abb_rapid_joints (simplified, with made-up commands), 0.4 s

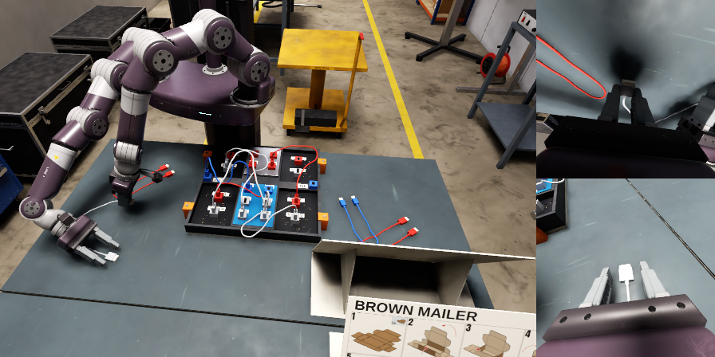R joints 3 103 6 15 -122 -75 -123, 591 -38 19, -2 82 -57, 100 4 2, 50. L joints -33 42 43 72 59 16 -98, 416 -106 45, 7 -33 -94, 97 26 -1, 23. Torso joints 770. Base. Camera 936 586 837, -68 -26 -69, -36 93 0
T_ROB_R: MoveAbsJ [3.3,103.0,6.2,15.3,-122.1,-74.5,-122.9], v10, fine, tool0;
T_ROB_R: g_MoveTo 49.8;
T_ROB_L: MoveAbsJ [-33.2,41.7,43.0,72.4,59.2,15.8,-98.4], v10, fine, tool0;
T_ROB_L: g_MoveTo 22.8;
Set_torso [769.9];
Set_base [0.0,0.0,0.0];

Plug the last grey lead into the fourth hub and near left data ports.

T_ROB_R: MoveAbsJ [3.4,102.6,6.5,15.4,-122.1,-74.6,-122.9], v10, fine, tool0;
T_ROB_R: g_MoveTo 9.9;
T_ROB_L: g_MoveTo 0.0;
